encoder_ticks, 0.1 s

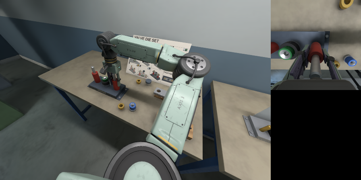R joints 28 110 -79 103 -68 95 -85, 647 214 88, 0 0 -100, -30 -95 0, 38. Torso joints 619. Base. Head 10 46. Camera 235 14 470, 69 12 -72, 17 -99 0
2369,3301,1145,3218,1275,3130,1079,38,619,0,0,2048,2160,2569

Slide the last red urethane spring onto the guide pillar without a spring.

2369,3300,1144,3219,1275,3130,1079,58,619,0,0,2048,2160,2569
